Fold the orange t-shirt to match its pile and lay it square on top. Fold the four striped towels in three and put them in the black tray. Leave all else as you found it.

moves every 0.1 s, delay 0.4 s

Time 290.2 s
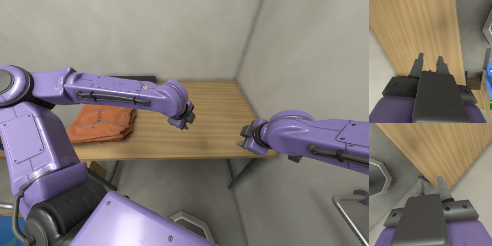C548 R554600318500585552544453577037e583509228 L503600339523588541456547424036e404543309 E522548

B466503417
R499500500 B467503417
B468503419
B469503421
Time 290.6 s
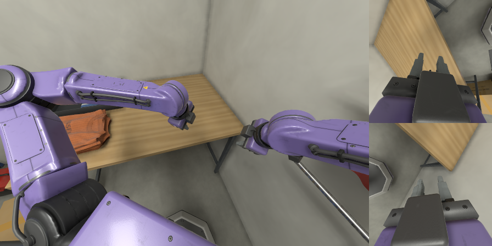C548 R554600318499585552544453577037e583509228 L503600339523588541456547424036e404543309 E522548

B470503424
B471503428
B472502432
B474502437
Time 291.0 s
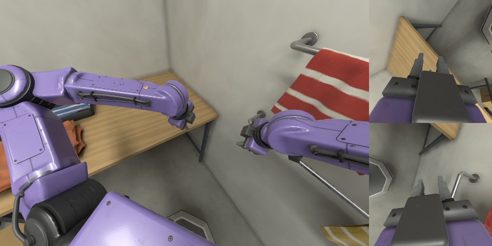C548 R554600318499585552544453577037e582509223 L503600339523588541456547424036e406543310 E522548

B477502440
L499500501 B479502445
B481502452
B483502458
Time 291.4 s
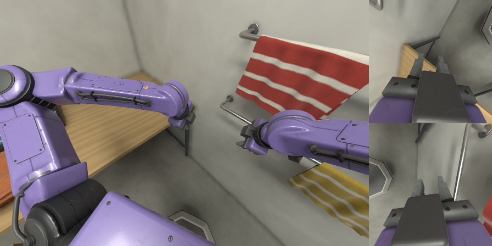C548 R554600318499585552544453577037e583509227 L503600339523588541456547424036e405543310 E522548

R499500500 L499500500 B486502465
R499500501 B489501472
B492501479
B495501485
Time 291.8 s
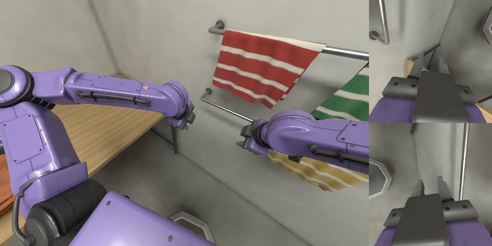C548 R554600318499585552544453577037e583509226 L503600339523588541456547424036e405543310 E522548

R499500501 L499500501 B498501492
hold
hold
hold
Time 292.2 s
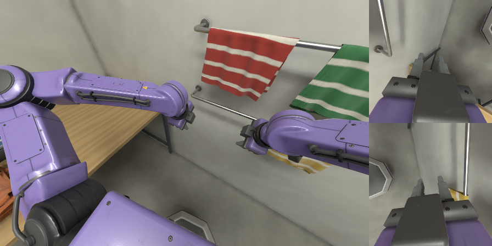C548 R554600318500585552544453577037e583509225 L503600339523588541456547424036e406543310 E522548

hold
hold
hold
hold
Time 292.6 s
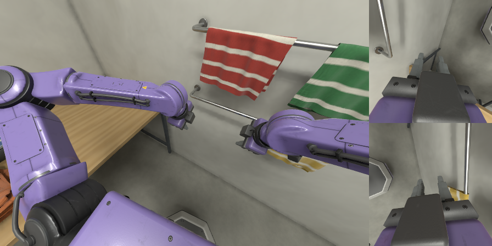C548 R553600318500585552544453577037e582509224 L502600339523588541456547424036e406543310 E522548

B500500500 E499500
E486489
E460468
E433445
E419434
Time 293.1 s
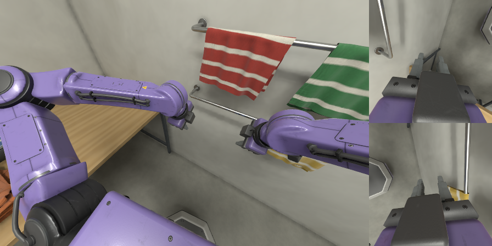C548 R553600318500585552544453577037e582509224 L502600339523588541456547424036e406543310 E522548

E428441
hold
hold
hold
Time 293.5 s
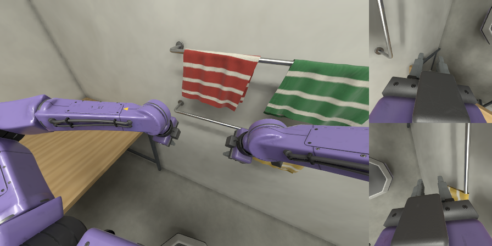C540 R537603325490585551530453583037e582512237 L483603336516588545470547417036e394546291 E512540

hold
hold
hold
hold
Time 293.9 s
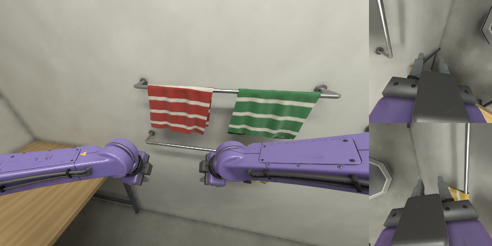C530 R517606330480585548513453588037e579516253 L462606330506588547487547413036e383549268 E500530

R500501500 L500501500
R500506500e500506500 L500506500e500506500
R500514500e500514500 L500514500e500514500
R500523500e499521500 L500523500e500522500
R500529500e497524501 L500529500e500525501
R500529500e497524501 L500529500e500526501
R500526500e499524500 L500526500e500525500
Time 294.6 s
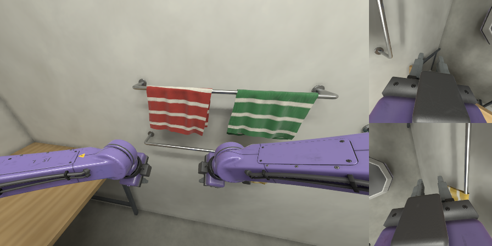C530 R517606330480585548512453588037e579516253 L462607330506588547487547413036e383550267 E500530

R500524500e500524500 L500524500e500524500
R500523499e501524500 L500523500e500524500
R500518500e504524499 L500518500e500522499
R500510500e505518498 L500510500e500516498
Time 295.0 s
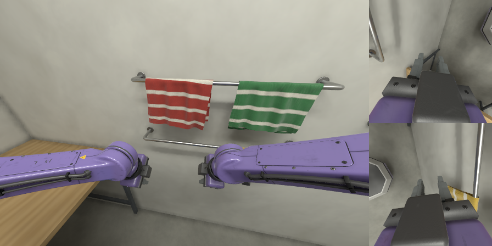C530 R517608330480585548512453588037e578516253 L462608330506588547487547413036e383550268 E500530

hold
hold
hold
hold
